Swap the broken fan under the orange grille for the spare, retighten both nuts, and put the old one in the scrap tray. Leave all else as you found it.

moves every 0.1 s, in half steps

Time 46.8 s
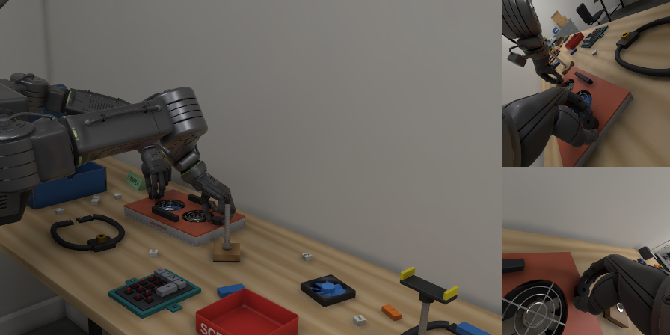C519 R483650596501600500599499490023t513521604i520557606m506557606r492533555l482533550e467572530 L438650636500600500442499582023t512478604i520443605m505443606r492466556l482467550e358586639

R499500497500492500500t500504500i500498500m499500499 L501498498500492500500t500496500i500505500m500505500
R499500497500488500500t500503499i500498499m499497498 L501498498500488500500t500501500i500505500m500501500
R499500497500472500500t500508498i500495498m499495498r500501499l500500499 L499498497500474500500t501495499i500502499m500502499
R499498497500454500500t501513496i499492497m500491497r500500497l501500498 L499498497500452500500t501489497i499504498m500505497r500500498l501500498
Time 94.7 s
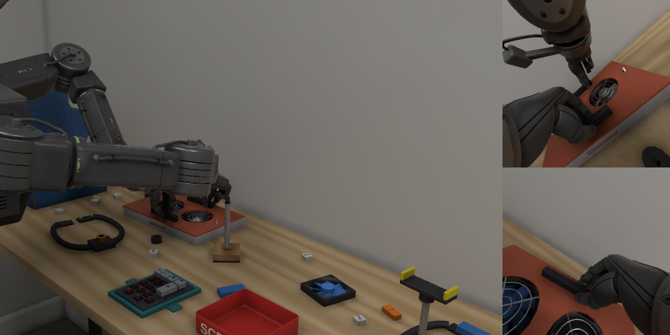C519 R477650623483595525566492575007t513528605i521547606m505547605r492534554l482533549e473594520 L451650604513598515436520426007t513471604i518452605m503451606r489450602l477455592e390567625

Rt503532484l500500498 Lm500509496
R499500497r500500498l500500498 Lt503473487m501509495l500501500
Rt503530485i499482492r500500498
Rr500500498l501500498
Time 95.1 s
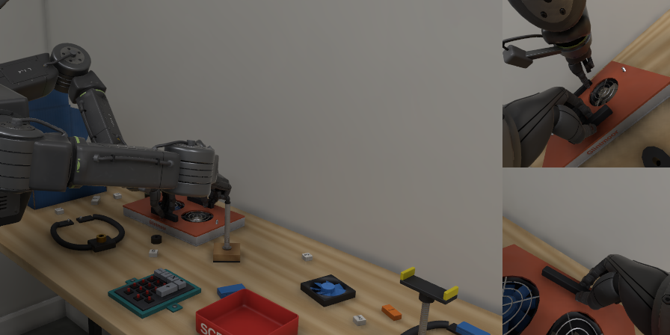C519 R477650623483595525566492575006t513529605i517547606m508547605r492534552l482533547e473594520 L451650604513598515436520426006t513471604i519452605m503451605r490450602l477456592e390567625

hold
R498496499i497483492r500500498l500500498 L498498499
R496486499e501488503 L498486499e499486497
R496472499e504480501 L500472500e496476499
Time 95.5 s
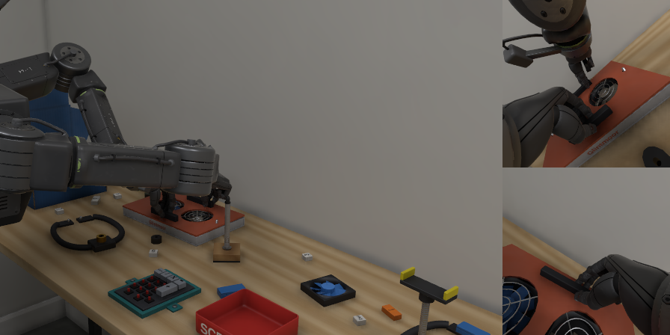C519 R477650623483595525566492575006t515528605i525546606m508547605r492533550l482533545e473594520 L451650604513598515436520426006t513471604i519452605m504451605r490450602l477456592e390566625

R497454497i492485493r500501498l500501499e507472498 L499456497e493466497
R497446497e507470498 L499444497
R497446497 L498446499500500500500
R499454497 L500452500
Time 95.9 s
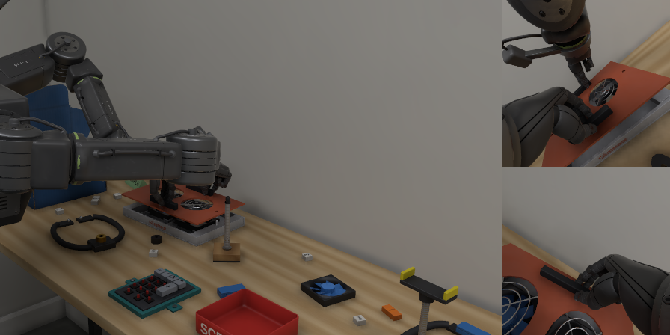C519 R477641623483595525566492575006t515528605i525546606m508547605r492534548l482534544e474589520 L451641604513598515436520426006t513471604i519452605m504452605r490451602l477456592e388560625

R499470497i491484493r500501499l500501499 L500468500
R499484497
hold
Lt503473487i498516493m500509496r500502499
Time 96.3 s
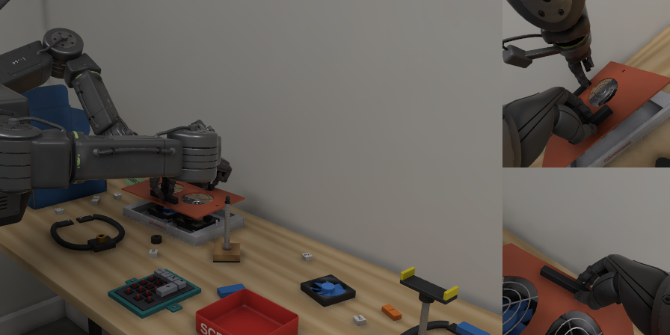C519 R477639623483595525566492575006t515528605i525546606m508547605r492535547l482535543e474587519 L451639604513598515436520426006t513471604i519452605m504452605r490451602l477456592e386558625

hold
R497498497502500501500t502524490i492486494m496490494r500501500 Lt504469483i497519491m500510495r500503499
Rt500508498i497496499m498497499 Lt504463477i495522488m501512494
R499498497499502502500t500499500i501500500m501500500r500499500 L498498499500502500500t504462476
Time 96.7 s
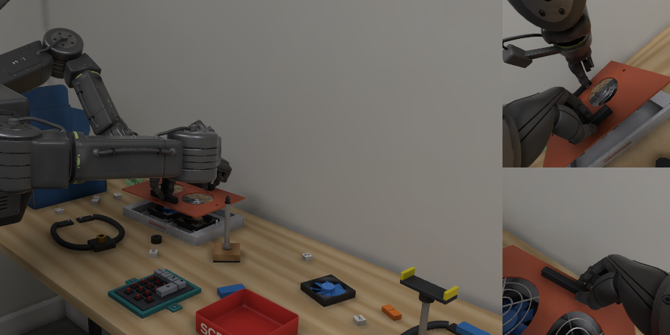C519 R477639623483595526566492575008t514528605i523548607m506548605r492536547l482535543e475587519 L451639604513598515436520426006t513470604i517452605m504452605r489450602l477456592e386558625

Rt501498500i503501500m502501500r500499500 Lr501505499
R499494497500500500500i502501499m501501499 L500498500500500500500i499523488
R497476497501498498500t500498499i500502499m501502499
R494454493t500495500i499506499m500505499r500500501l500500501 L499498497500500500500
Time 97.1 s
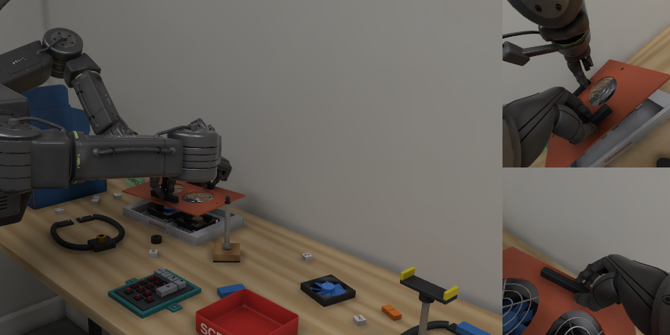C519 R477637623483595525566492575013t515526604i526550606m509551605r492535547l482535543e475587519 L451639604513598515436520426005t513470604i518452605m505452606r490451603l477456592e386558625

R487430478503500493500t499491500i497513499m500510500r500498502l500500502 Lr500506498
R478420457504502484500t498488500i497515499m499514500r500499505l500499503
R467418439506502479500t498492500i498510500m498510501l501498505e527454450 L499498497t504464478i498525486m499513493
R462426430507504477500t499496500i497504500m497505500r500500503l500499503e524452447
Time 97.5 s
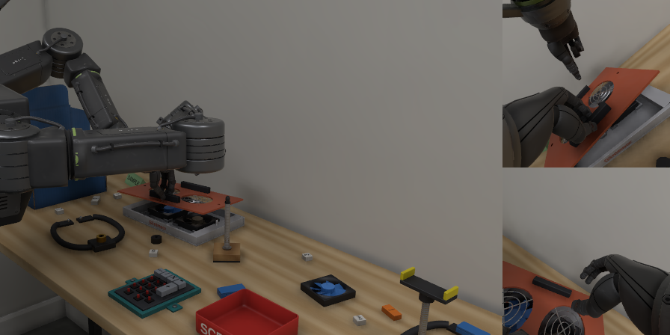C519 R473624616492596528566484574038t513515605i523565605m507564605r492534552l482533547e478580514 L451639604513598514436519426005t516469603i518450606m506452606r489453602l477456592e386558625

R466442438506504479500r500500502e517464460
R473458452503502482500i498499500l500500501e511474470 L496498500503498499500
R483474470r499500503l501499502 L482492515t501465478i498527485
R490488486500500496500 L463490529500498500500
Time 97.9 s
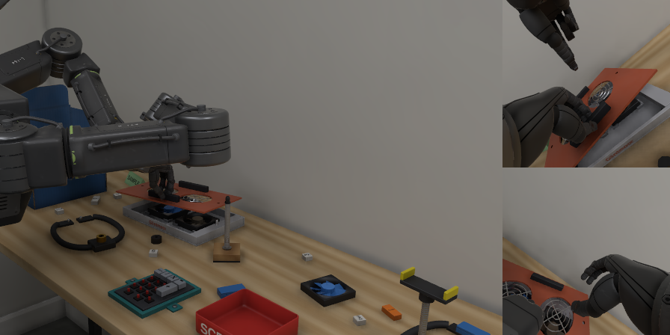C519 R470617608501595530565476572038t513514605i520564605m506564605r492533555l482533549e481575507 L449638605513598515436520426005t516469603i518450606m506452606r489453602l477456592e385558625

R496498494l500500501 L441480550e427482537
L423476563498502499500e400478544
L411472573e379478544
L405470576
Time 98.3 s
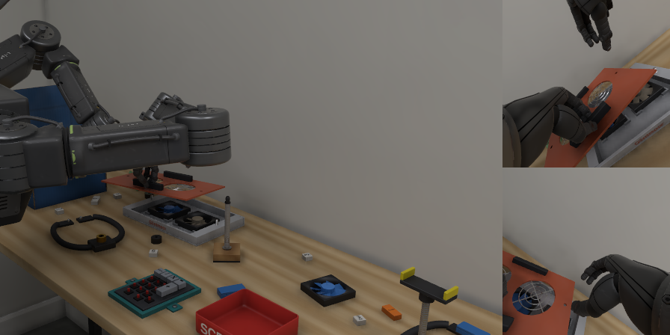C519 R469617608501595530565476572038t513514605i520564605m506564605r491533556l482533550e481574507 L437634616513598514436519426005t516469603i518450606m506452606r489453602l477456592e370555632

L405470578e343516542
L405470578500500500500t500466479m498514493e324546537
L410472575e320568524
L416474569500502500500e336572505
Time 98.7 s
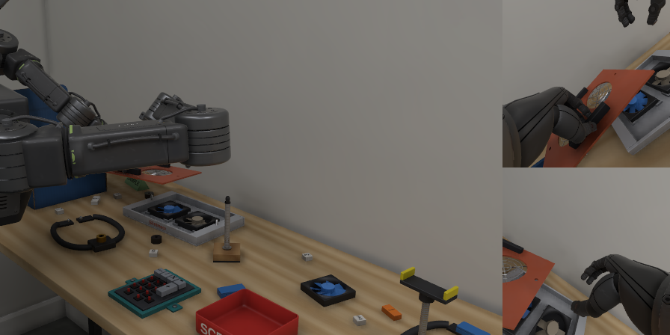C519 R469617608501595530565477572038t513514605i520564605m506564605r491533556l482533550e481575507 L421630629513598513435519426004t515469603i517450606m500453605r489454602l477456592e341560639

L430480555e371564492
L449484541e404550488
L470490523e450532490
hold
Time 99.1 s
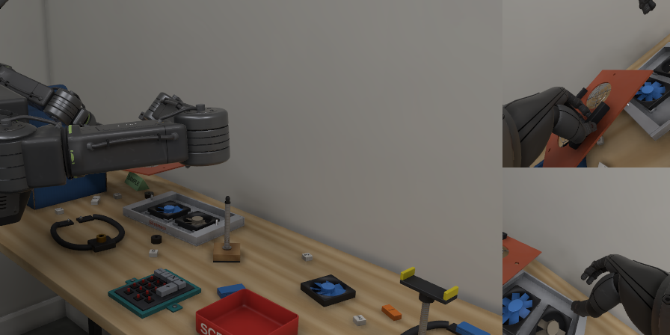C519 R469617608501595530565477572038t513514605i520564605m506564605r491533556l482533550e481575507 L413628636513598513435519427004t515469603i517450606m500453605r489454602l477456592e322569637

Lt500466479
hold
R499498497
hold
Lt499466480m504513493r501503499
hold
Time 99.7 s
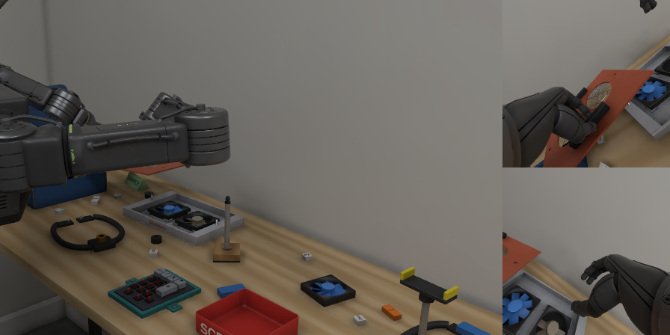C519 R469617609501595530565477572038t513514605i520564605m506564605r491533556l482533550e481574507 L412628636513598513435519427005t515469603i517450606m501453606r489454602l477456592e321570637

R500496496 L501496498
hold
hold
L500496496t498465479m500513493
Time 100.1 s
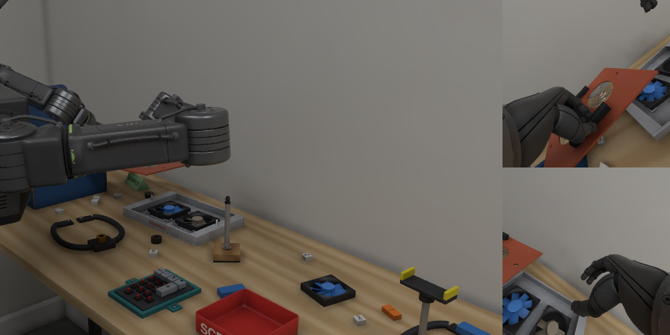C519 R469617608501595530565477572038t513514605i520564605m506564605r491533556l482533550e481574507 L413627637513598513435519427005t514469603i517450606m504452606r490453602l477456592e321570637

hold
R499500497
R499510497
R499526497
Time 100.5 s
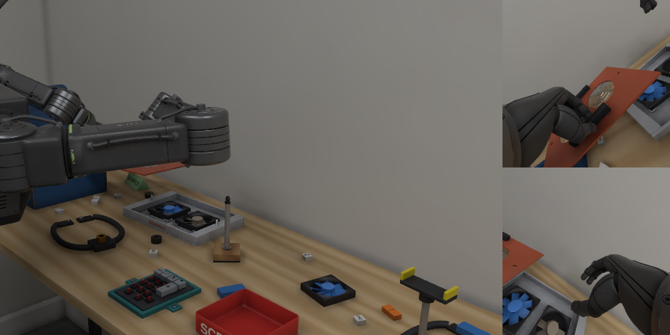C519 R469617608501595530565477572038t513514605i520564605m506564605r491533556l482533550e481575507 L413627636513598513435519427005t513469603i517450606m503452606r489452603l477456592e321570637

R499550497
R499570497
R499584497e496550505
R499586497e495548507 Le502500501
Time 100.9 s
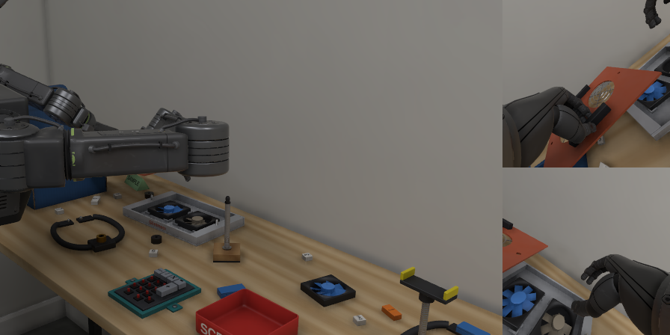C519 R469627609501595530565477572038t513514605i520564605m506564605r491533556l482533550e480581508 L413627636513598513435519427005t513469603i517451606m503452606r489452603l477456592e321570637

R499576497e495538507
R500562496e495534507
R501538498e496522505
Re497514501
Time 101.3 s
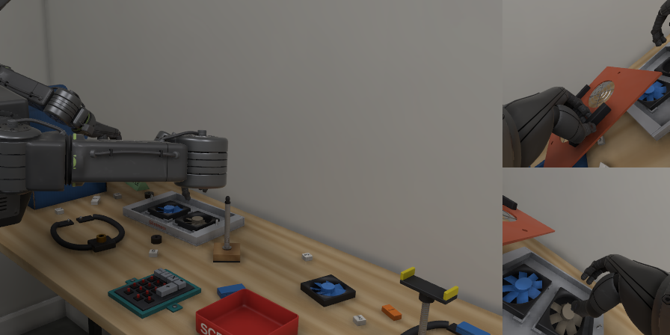C519 R469638609501595530565477572038t513514605i520564605m506564605r491533556l482533550e480587508 L413627636513598513435519427005t513469603i517451606m503452606r489452603l477456592e321570637

Lt498466479m501514492r501505498
R500500496
hold
hold
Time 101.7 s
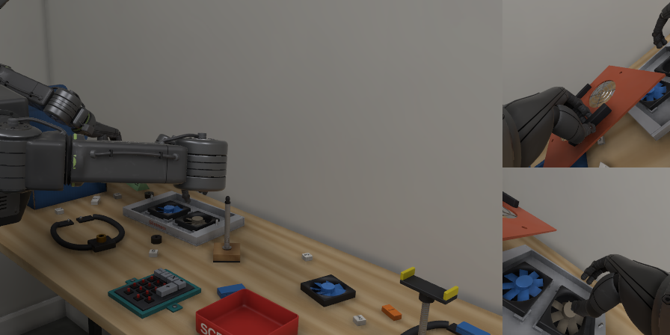C519 R469640609501595530565477572038t513514605i520564605m506564605r491533556l482533550e480588508 L413627636513598513435519427005t512469603i517451606m503452606r490452603l477456592e321570637

R499498497
hold
Rt500495501i500508500m500503501r500500501
Rt500480500i500523497m500515500r500501512l501499506
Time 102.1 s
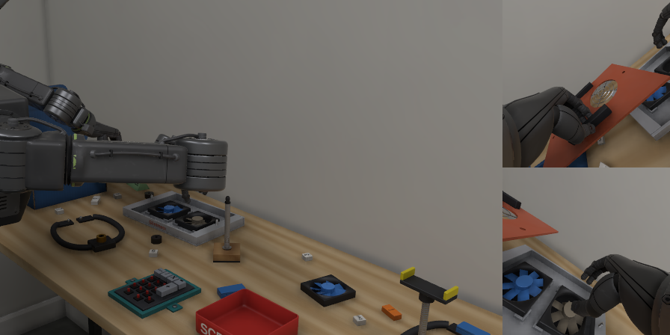C519 R469640608501595530565477572040t513513605i520565605m506565605r491533556l482533550e480588508 L413627636513598513435519427005t511470603i517452605m503452606r490451603l477456592e321570637

Rt498467494i498533492m499527496r498522536l500505524
Rt498464486i498536485m498539487r496557538l495534538 Lt501465480
Rt500473484i498525487r497575518l491566519
Rt500485488r500558497l494564498
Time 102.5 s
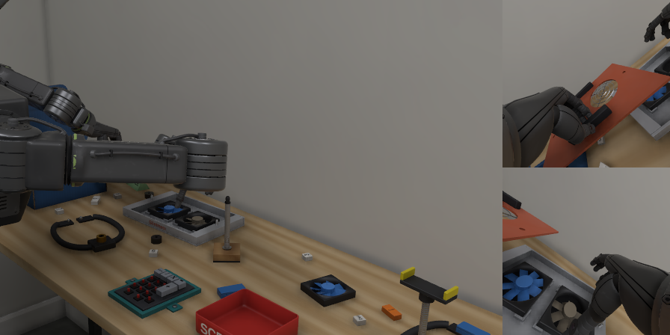C519 R469640609501595530565477572081t511479598i519602595m504598599r488568597l481549584e480588508 L413627636513598513435519427005t511470603i517452605m503452606r490451603l477456592e321570637

Rt501494494m499508495l496538485
Rt501498498r501508495l500513490
R501500498t501502502i500497502m500497502r501497503l501498502
R501510498496498505500t500509508i500491507m500490508r500490508l501493507
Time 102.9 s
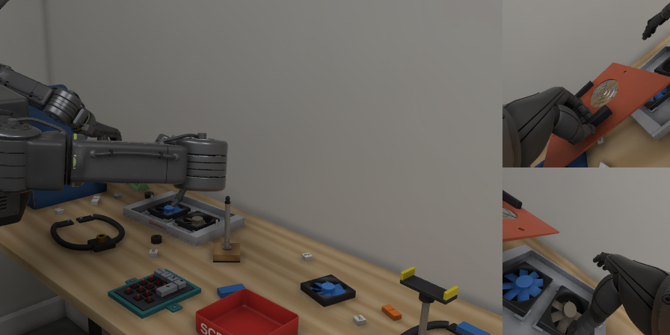C519 R469640609501595530565477572081t513469589i518609590m503609592r489610589l475602574e480588508 L413627636513598513435519427006t511470603i517452605m503452606r490451603l477456592e321570637

R503522499491498514500t500511509i500488509m500488509r500488509l501496504 Lt502465479i499524486
R502538501485496522500t500510507i500489507m500493505r500494504l501496504
R504548501484496526500t500507504i500495503m500495503r500495503
R504554501487496523500t500502502m500498501
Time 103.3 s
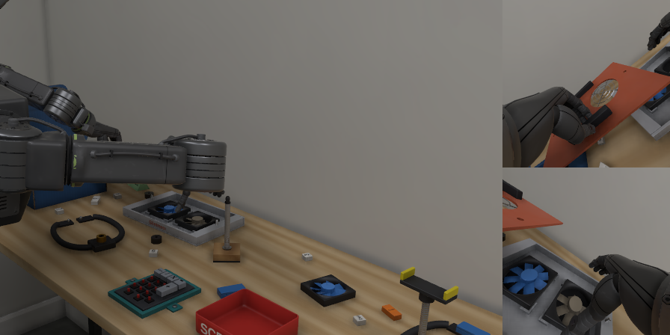C519 R469646609491597523565489575081t513481599i518597599m503598600r489599597l477595580e479589510 L413627636513598513435519427005t511470603i517452605m503452606r490451603l477456592e321570637

R503554499490498515500t500507503i500493503m500494502l500499501
R501550498495498509500t500497498i500499501m500499501e491518512
R499540497t500501500i500501500m500501500 Lt503465480r500507497
R499526497t500515504i500497501m500498501
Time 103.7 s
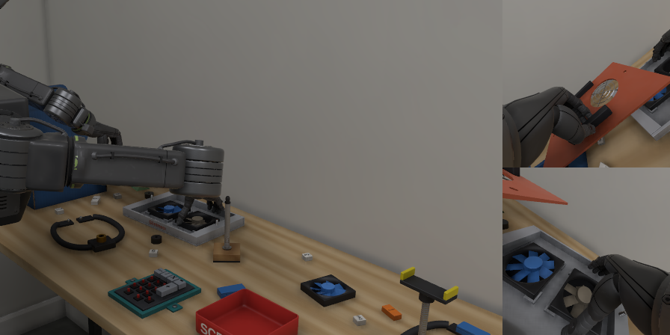C519 R469655609483597518565497576081t513482599i518595600m503596602r489597599l477594581e478592511 L413627636513598513435519427005t511470603i517452605m503452606r489451603l477456592e321570637

Rt500499500i500501500m500501500
Rt500503501i500497502m500498501
Rt500492497i500503499m500502499
hold
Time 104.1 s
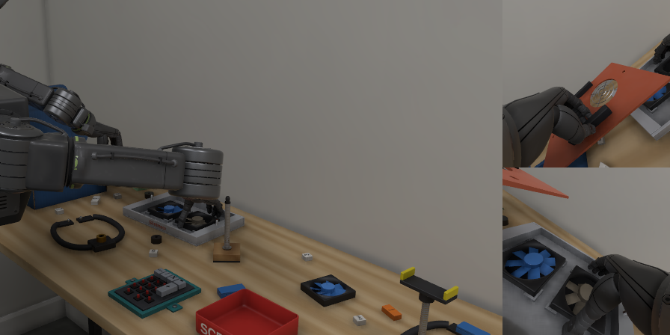C519 R469656609483597518565497576081t512487601i518594602m503595602r489597599l477594581e477593512 L413627636513598513435519427005t511470604i517452605m503452606r489451603l477456592e321570637

Rt500500501i500498502m500497502r500497502l500493505
Rt500504503i500495503m500495503r500495503l500491506
Rt500506503i500493504r500495503
Rt500507503i500492503m500495502r500494502
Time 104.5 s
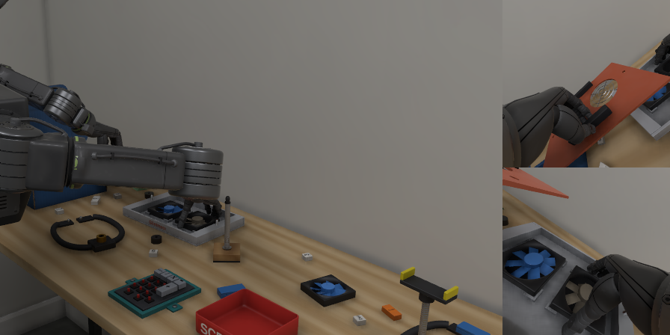C519 R469656609483597518565497576081t512488603i518590604m503592604r489593601l477586587e477593512 L413627636513598513435519427005t511470604i517452605m503452606r489451603l477456592e321570637

Rt500506502i500494502m500495501r500494501
Ri500497501m500495501r500495500
Ri500495500m500495500r500495500
Rt500501500i500501500m500495500r500495500 Lt504464479
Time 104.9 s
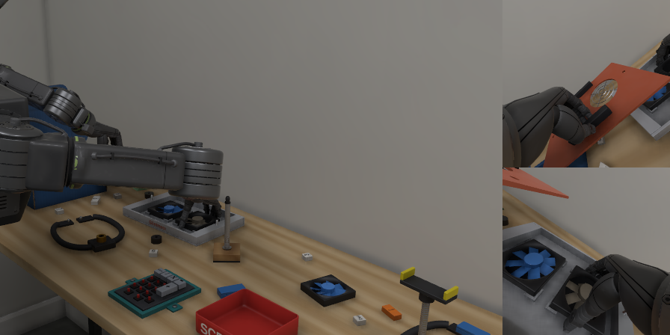C519 R469656609483597518565497576081t512492604i518586605m503587605r490586602l477585587e477593512 L413627636513598513435519427005t511470604i517452605m503452606r489451603l477456592e321570637

Rm500496500r500494500
Rm500495500r500494500l500503498
Rt500507502i500496501m500499500r500499500
Rt500513503i500493501m500499500r500498501
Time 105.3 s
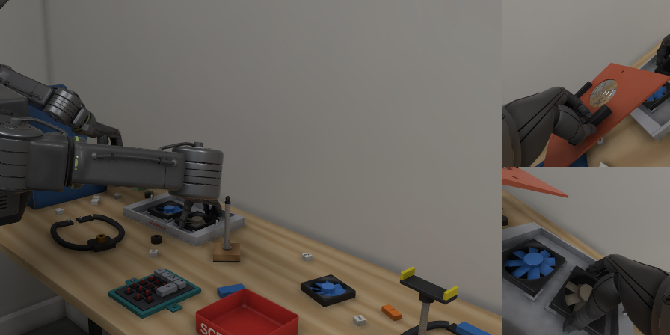C519 R469656609483597518565497576080t513491604i518585606m503582605r489582602l477587586e477593512 L413627636513598513435519427005t512470604i517452605m503452606r489451603l477456592e321570637

Rt500520503i500491501m500498500r500497501l500502499
Rt500519503m500497500l500502499
Rm500496500r500498500
Rl500499501
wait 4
R501500498
R501502498
hold
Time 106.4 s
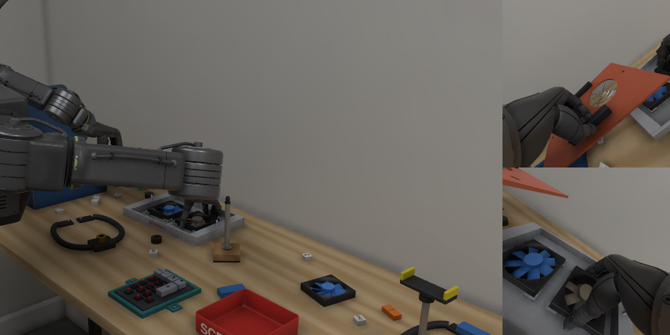C519 R469656609483597518565497576078t513493604i518584606m503582605r489582602l476588585e477593512 L413627636513598513435519427005t512470604i517452605m503452606r489451603l477456592e321570637

hold
R501474498
R501446496
R505408493t499517502i499493501r501497500l500499501
R507382486e517434478
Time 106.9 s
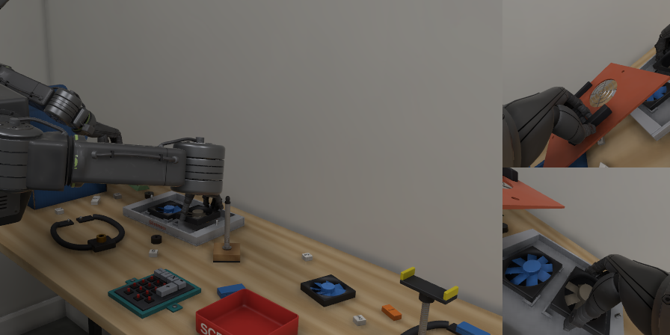C519 R470649609483597518565497576078t513493604i518583606m503582605r489582602l476588586e478589511 L413627637513598513435518427005t512470604i517452605m503452606r489451603l477456592e321570637

R513368477e518422475
R520364469e516422468
R526368460e515426454
R533370452e514432445
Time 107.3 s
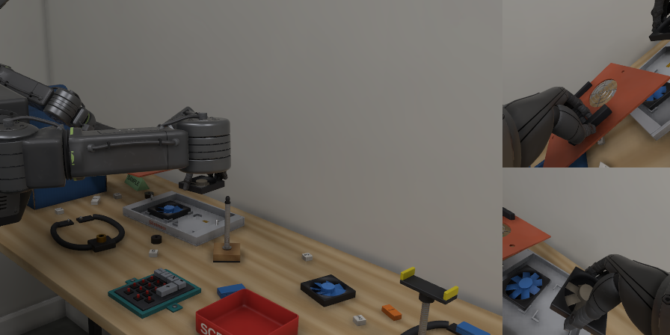C519 R473627605484597518565497576077t512493604i518583606m503582605r490582602l476587586e482576505 L413627636513598513435519427005t512470604i517452605m503452606r489451603l477456592e321570637

R545388436500502500500e514446433
R560404420e514458416
R573434403t500517503r500496501e513474402
R581460393
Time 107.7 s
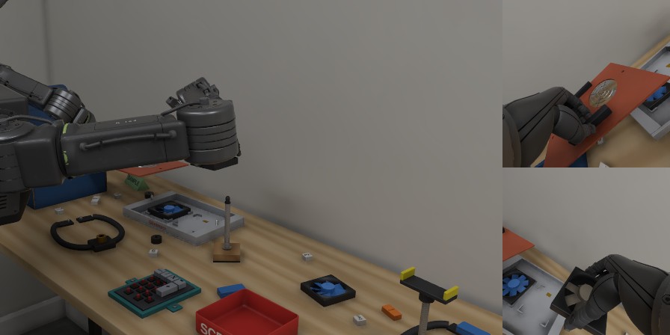C519 R482610593484597519566496575077t512493604i518583606m503582605r490582602l476587586e484568491 L413627636513598513435518427005t512470604i517452605m503452606r489451603l477456592e321570637

R584480389499502502500
R585492387
R583504386r500498500
R583518388500502500500e489516404
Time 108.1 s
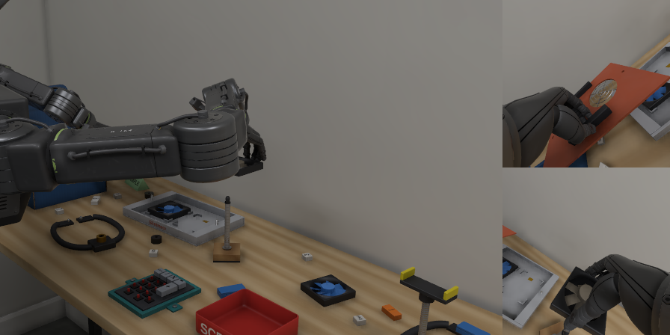C519 R496608574483597519566497575078t512493604i518583606m503582605r489582602l476587586e484570472 L413627636513598513435519427005t512470604i517452605m503452606r489451603l477456592e321570637

R577542397
R569564406
R557592423498502499500
R545610438
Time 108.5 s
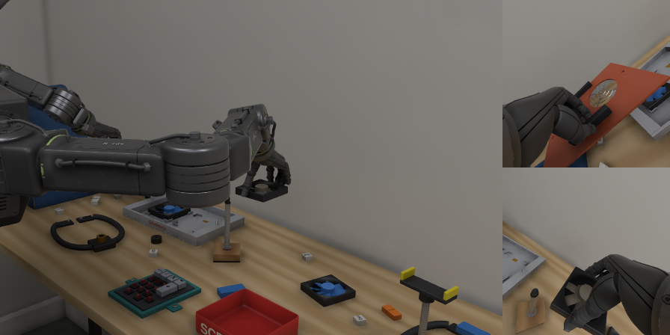C519 R509618558483597519567497574078t512493604i518583606m503582605r489582602l476587586e482575459 L413627636513598513435519427005t512470604i517452605m503452606r489451603l477456592e321570637

R535624453
R527626463e496542492
R517618472e498538499
R510604480e500532506
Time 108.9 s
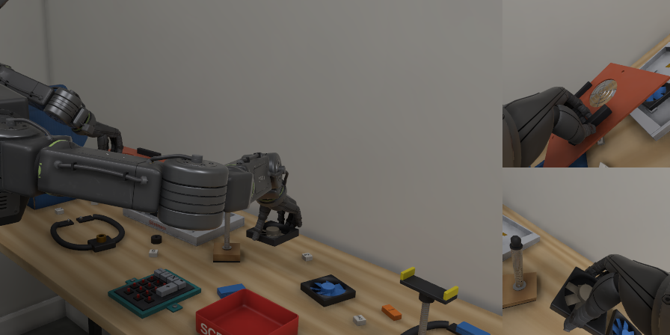C519 R514639551483597518567497574078t512493604i518583606m503582605r489582602l476587586e481582456 L413627636513598513435519427005t512470604i517452605m503452606r489451603l477456592e321569637

R505588487e502528511 Lt504465480
R502574494
R501560498 L498498499
R498548499
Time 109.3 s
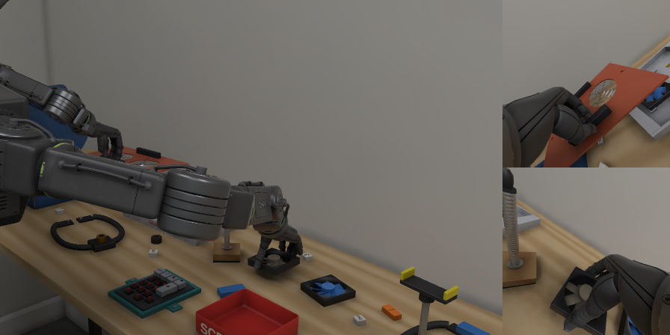C519 R515653550484597518567497574078t512493604i518583606m503582605r489582602l476587586e481587458 L413627636513598513435519427005t512470604i517452605m503452606r489452602l477456592e321570637

R499532497
hold
hold
hold
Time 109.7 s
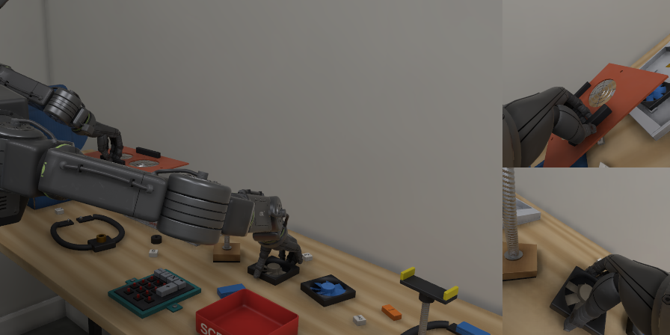C519 R515657549484597519567497574078t512493604i518583606m503582605r489582602l476587586e481588458 L413627636513598513435519427005t512470604i517452605m503452606r489452602l477456592e321570637

R498500499
Rt500513503i500495501m500497501
R498500499500502500500t500504501i500499500m500499500r500499500
R498500499500504500500t500499500i500501500m500501500r500501500
R498500499500502500500i500502500m500502500r500502500l500501499
R498496499500500500500t500499500i500503499m500502500r500503500l500502498
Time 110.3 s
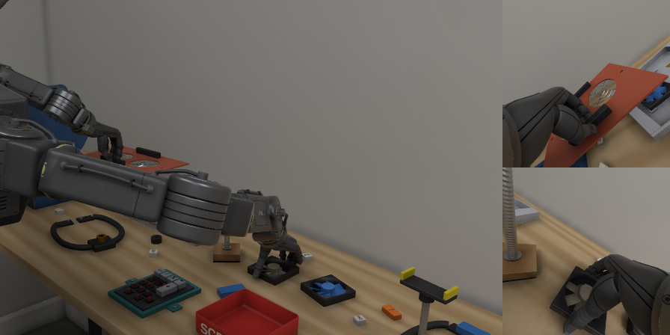C519 R515657550484597519568497573081t512490603i518584606m503584606r489583602l476587586e481589458 L413627636513598513435519427005t512470604i517452605m503452606r489452602l477456592e321570637

R498478499500498500500t500499500i500503499m500503500r500503500l500503498
R501460496t501496498i500507497m500507499r500507500l500506496
R511446489501502496500t501490495i500514493m500513495r500513495l500509493
R523448479501508492500t500492496l500507495
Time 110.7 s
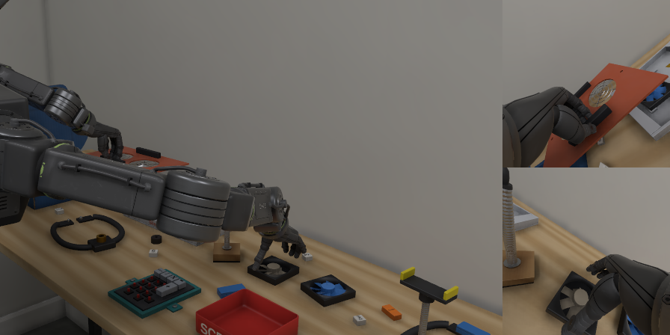C519 R516651549485597519568496573081t513484601i517591603m503593603r489594600l476595580e481587457 L413627636513598513435519427005t512470604i517452605m503452606r489452602l477456592e321570637

R540458468500514487500t500495497i500508495l500503498
R555468456500520483500i500504497l500499501
R570474445501524479500i500502498
R581476437501526475500i500503498
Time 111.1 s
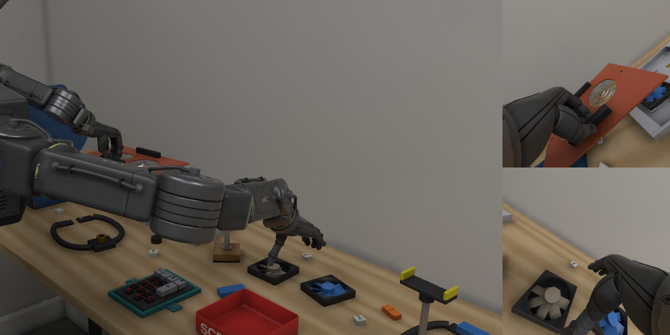C519 R526646541497598520575489565081t513481599i517594602m503597601r489598597l476596580e480585452 L413627636513598513435519427005t512470604i517452605m503452606r489452602l477456592e321570637

R582478435501528475500e491494478
R578478440500526477500i500503497
R563482451499522480500i500503497
R546486464499516485500i501503497
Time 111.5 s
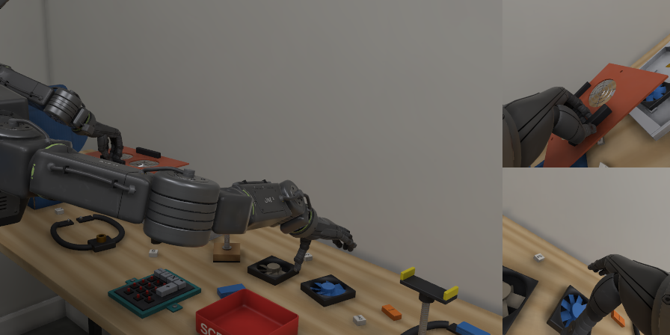C519 R540642532513597520582479553081t513481599i517594602m503597601r489598597l476596580e478584448 L413627636513598513435519427005t512470604i517452605m503452606r489452602l477456592e321570637

R526492478500510489500i501503497
R511494489i501503497
Ri500503497
Ri500503497
Ri500503497
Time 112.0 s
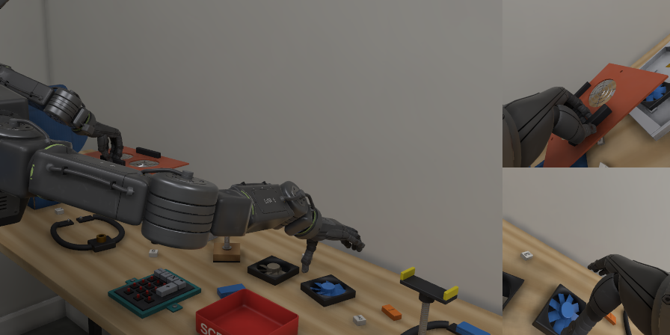C519 R542642530516597519583476551081t513481599i517594602m503597601r489598597l476596580e478585447 L413627636513598513435519427005t512470604i517452605m503452606r489452602l477456592e321570637

Ri500503497
Ri500503497
Ri500503497
R496498500i500503497
Ri500503497
Ri500503497
Ri500503497
Ri501503497
Ri501503497
R498504499500500504500t500501501i500502498m500499501r500499501l500498501
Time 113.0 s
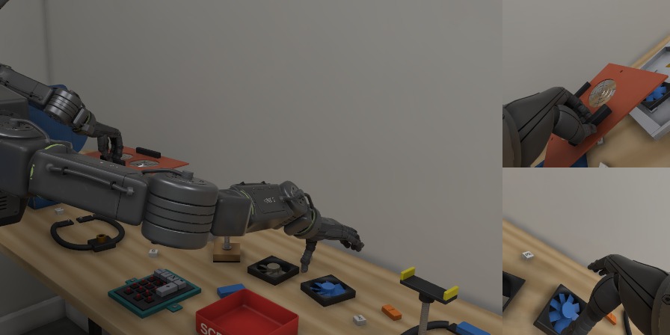C519 R542642530516597519583476551081t513481599i518594602m503597601r489598597l476596580e478585447 L413627636513598513435519427005t512470604i517452605m503452606r489452602l477456592e321570637

R501510498500500511500i500502498
R501520496502498518500i500502498
R503528497504498525500t500501500i500503498
R504536495504498529500
